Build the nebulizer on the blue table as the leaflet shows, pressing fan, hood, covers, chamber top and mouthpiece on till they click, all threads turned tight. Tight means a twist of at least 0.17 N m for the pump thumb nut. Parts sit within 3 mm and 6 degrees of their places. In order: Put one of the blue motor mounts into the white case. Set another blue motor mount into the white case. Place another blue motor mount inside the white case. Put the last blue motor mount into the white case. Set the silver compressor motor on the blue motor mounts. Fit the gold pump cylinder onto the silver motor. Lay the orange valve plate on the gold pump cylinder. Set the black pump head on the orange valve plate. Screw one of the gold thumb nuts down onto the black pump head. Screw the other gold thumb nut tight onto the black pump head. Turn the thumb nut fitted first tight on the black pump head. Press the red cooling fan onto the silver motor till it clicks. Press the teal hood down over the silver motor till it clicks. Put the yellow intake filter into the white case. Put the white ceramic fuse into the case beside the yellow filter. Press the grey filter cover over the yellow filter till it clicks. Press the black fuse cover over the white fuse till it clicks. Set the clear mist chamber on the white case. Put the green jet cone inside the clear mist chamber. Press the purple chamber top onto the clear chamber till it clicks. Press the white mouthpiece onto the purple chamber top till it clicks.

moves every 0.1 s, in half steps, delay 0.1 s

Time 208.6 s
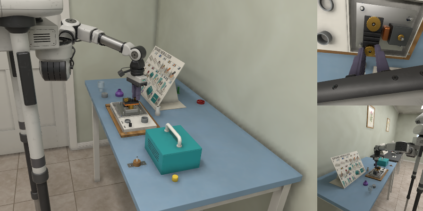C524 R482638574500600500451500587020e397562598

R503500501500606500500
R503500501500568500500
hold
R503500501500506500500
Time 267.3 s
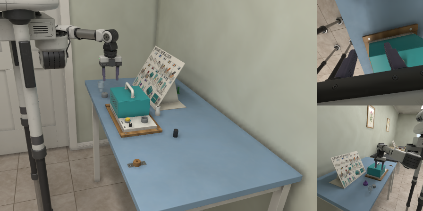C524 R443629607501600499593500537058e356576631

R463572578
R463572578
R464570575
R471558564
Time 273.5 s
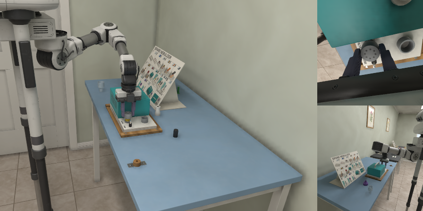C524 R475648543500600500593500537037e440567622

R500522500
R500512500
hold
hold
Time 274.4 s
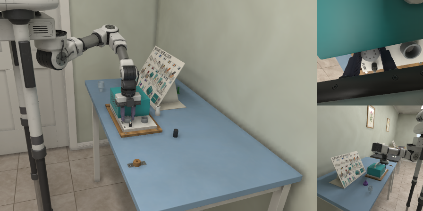C524 R475652543500600500593500537037e441568622

R500522500
hold
R502520499500498500500
hold
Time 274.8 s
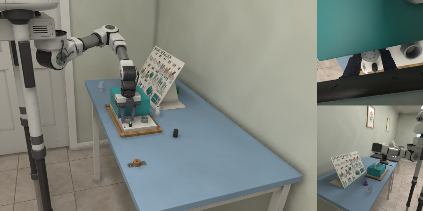C524 R475653543500600500593500537037e441569622

R501518502500500500500
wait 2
R500506500
R500496500
hold
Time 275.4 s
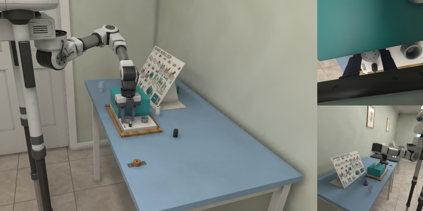C524 R475653543500600500593500537037e441568622

R500494500
hold
hold
R500496500500500500510
R500496500500500500508
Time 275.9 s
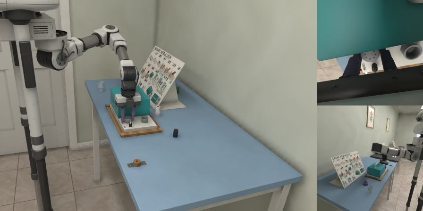C524 R475653543500600500593500537037e441568622

hold
hold
R500500500
hold
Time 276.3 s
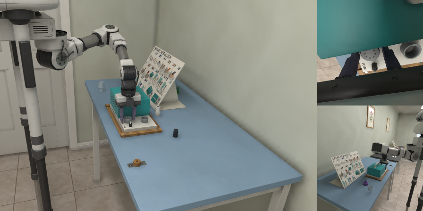C524 R475652543500600500593500537045e441568622

hold
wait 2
R500486500
R506468499
R527448492
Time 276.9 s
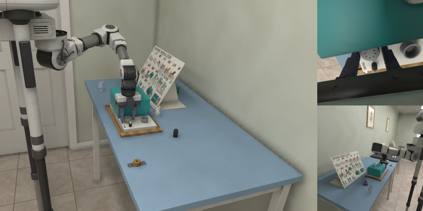C524 R475650543500600500593500537045e440566622

R556438485
R581448478
R596466472500500500497
R604486469
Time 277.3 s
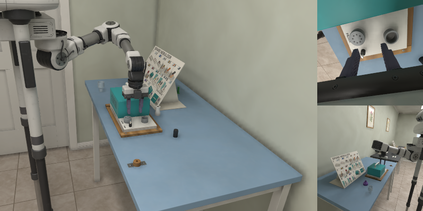C524 R488639539500600500593500537045e448563615

R607498470
R606512473
R605522471
R604530472
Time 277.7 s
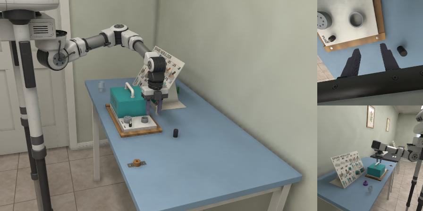C524 R510640533499600500593501537042e461567604

R599534472
R584532478
R562526484
R535516492
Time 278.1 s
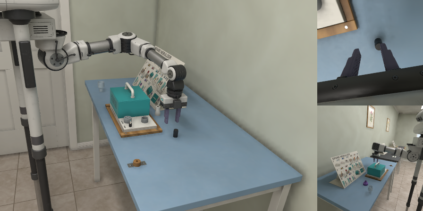C524 R529646528499600500593501537042e470573592

hold
hold
hold
hold
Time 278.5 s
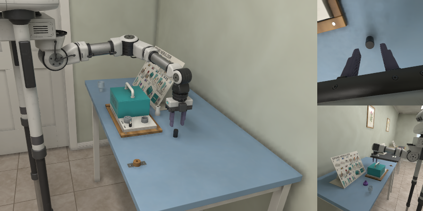C524 R532647527500600500593500537042e470573591

hold
R500516500
R501532502
R501544502
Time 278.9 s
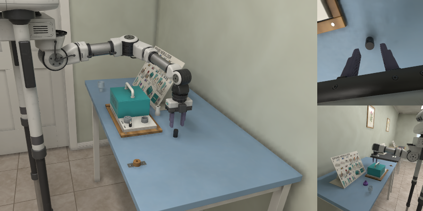C524 R532650528500600500593500537042e470575591

R498544501
R498538501
R500526500
R500514500
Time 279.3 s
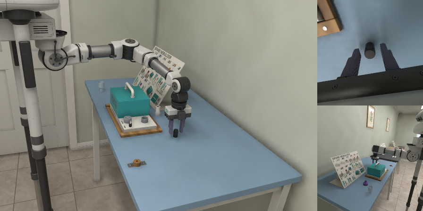C524 R532658528500600500593500537042e471579590

hold
hold
R500500500500498500460
R500500500500498500460
R500500500500500500460
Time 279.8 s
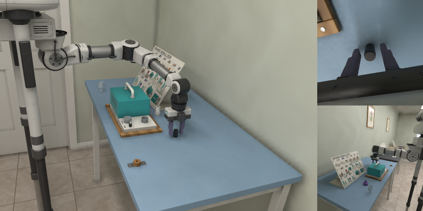C524 R532659528500600500593500538042e471579590

hold
R500500500500500500461
hold
hold
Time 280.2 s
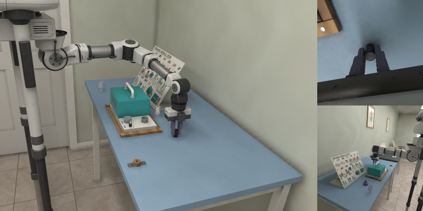C524 R532659528500600500593500537019e471579590

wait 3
R500492500
R497480499
R479458503
R455442505
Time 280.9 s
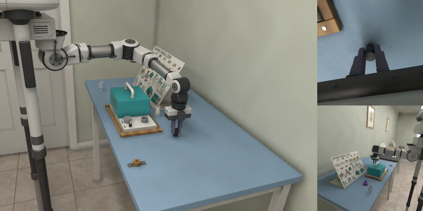C524 R531656528500600500593500537019e470577592

R435432506
R422434507
R411444508
R404456508
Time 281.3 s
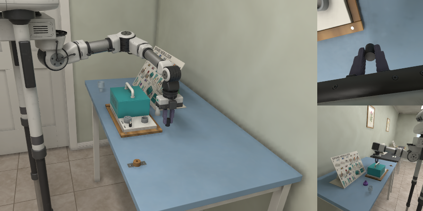C524 R517642529501600500593499537019e463567601

R399472508
R395488508e458484544
R393502509e460496543
R397512509e462498539
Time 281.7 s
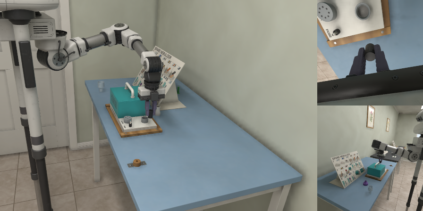C524 R496637531501600500593499537019e454563610

R415518508
R437518505
R465510503
R487504501
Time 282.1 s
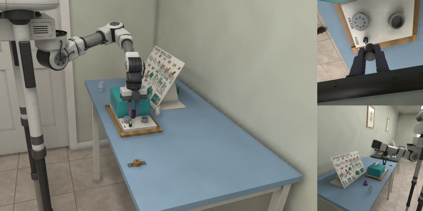C524 R479640532500600500593500537019e449563614

hold
hold
R502504499
R500510500
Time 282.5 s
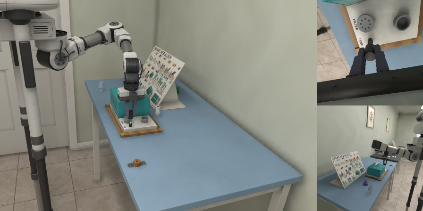C524 R479641532500600500593500537019e449563614

R500518500
R500522500
R500524500
R500526500
